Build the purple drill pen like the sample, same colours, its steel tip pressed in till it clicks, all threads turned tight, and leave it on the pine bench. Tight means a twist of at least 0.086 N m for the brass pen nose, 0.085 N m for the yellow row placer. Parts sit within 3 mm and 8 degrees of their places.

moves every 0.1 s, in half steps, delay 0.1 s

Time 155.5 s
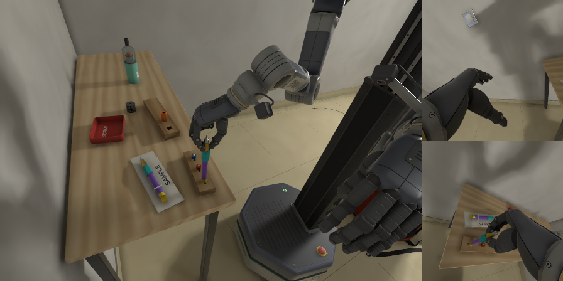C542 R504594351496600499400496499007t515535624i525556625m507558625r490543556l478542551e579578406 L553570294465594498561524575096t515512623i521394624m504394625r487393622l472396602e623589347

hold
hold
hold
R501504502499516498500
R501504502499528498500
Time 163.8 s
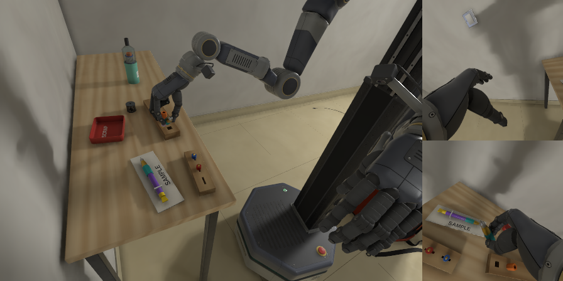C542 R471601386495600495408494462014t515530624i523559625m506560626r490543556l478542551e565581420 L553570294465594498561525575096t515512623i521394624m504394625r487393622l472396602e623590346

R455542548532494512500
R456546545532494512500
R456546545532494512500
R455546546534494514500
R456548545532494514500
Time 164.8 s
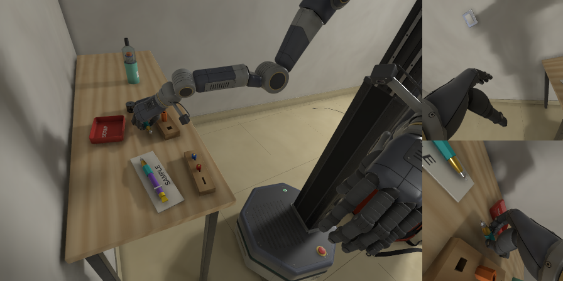C542 R449627409476586544412500452014t515530624i523559625m506560626r490543556l478542551e557578424 L553570294465594498561525575096t515512623i521394624m504394625r487393622l472396602e623590347

R503522501501500502500
R503512501
hold
R503502501
hold
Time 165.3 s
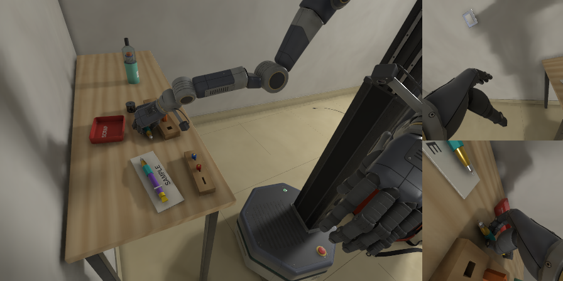C542 R448631410475585545412500452014t515530625i523559625m506560626r490543556l478542551e557578424 L553570294465594498561525575096t515512623i521394624m504394625r487393622l472396602e623589347

Rt501513496i500495498m500494497
Rt500504499i500498499m500498499
R503500501t500499500i500501500m500501500
Rt500498500i500502500m500502500
R503498501t500498500i500504500m500504500
R503496501t500497499i500505500m500505500
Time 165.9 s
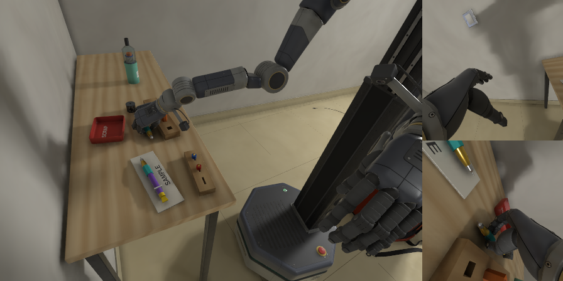C542 R449631410475586545412500452019t515527625i523561625m506562625r490543556l478542551e557578424 L553570294465594498561524575096t515512623i521394624m504394625r487393622l472396602e623590346

R501492502t500490499i500515500m500512500r500498504l501498503
R503470501t500492500i500512501l500499503
R505446502t500495500r500498507l501498505e505500491
R514430503i500502500r500500504l500499503
R524422505r500500503
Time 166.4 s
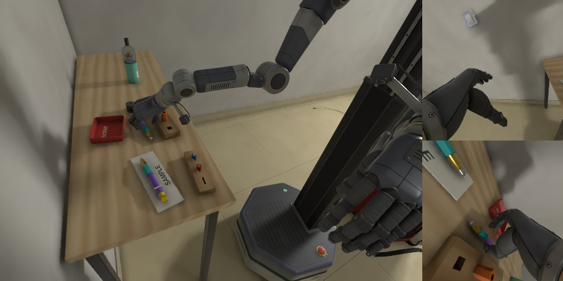C542 R450621410475586545412500452040t515519624i523574626m506574625r490541562l478540556e559579423 L553570294465594498561525575096t515512623i521394624m504394625r487393622l472396602e623589347

R533422510r500500502l500500502
R540428511r500500502
R539436509r500500502
R532446508r500500502l501500502
R518468505
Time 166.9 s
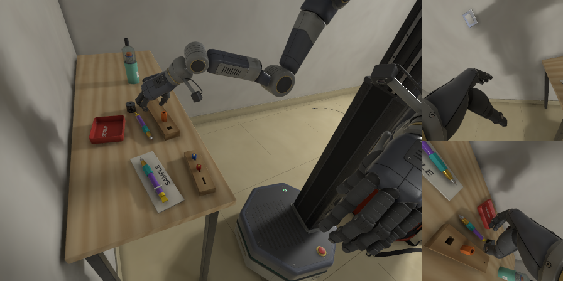C542 R458604412475586545412499452040t515519624i523574625m506574625r490541565l478540558e564581424 L553570294465594498561525575096t515512623i521394624m504394625r487393622l472396602e623589347

hold
hold
hold
hold
hold
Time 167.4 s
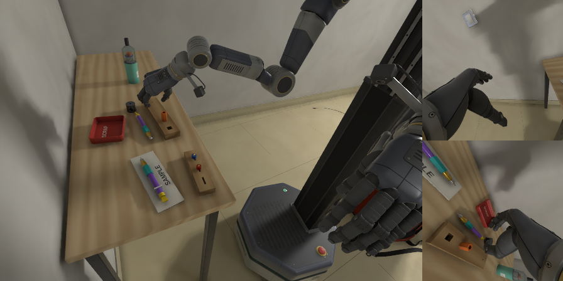C542 R459602412475586545412500452040t515519624i523574625m506574625r490541566l479539559e564582424 L553570294465594498561524575096t515512623i521394624m504394625r487393622l472396602e623589347

hold
hold
hold
hold
hold
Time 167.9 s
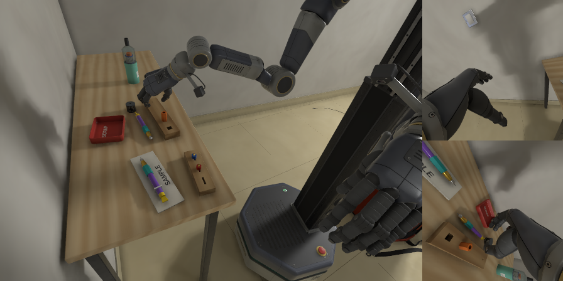C542 R459602412475586545412500452040t515519624i523574625m506574625r490541566l479539559e564582424 L553570294465594498561525575096t515512623i521394624m504394625r487393622l472396602e623589347

done
